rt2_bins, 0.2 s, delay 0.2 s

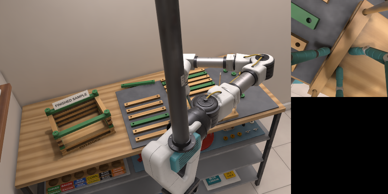R 311 -415 43, -1 0 -100, -51 -86 0, 42, tips 0 -28 200, 23 14 200, -23 14 200. Base. Camera -364 437 1144, 56 -50 -66, -73 -68 -11

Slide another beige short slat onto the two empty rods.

0 134 129 156 128 128 119 194 128 128 128 128 128 128 128 128 128 128 128 128
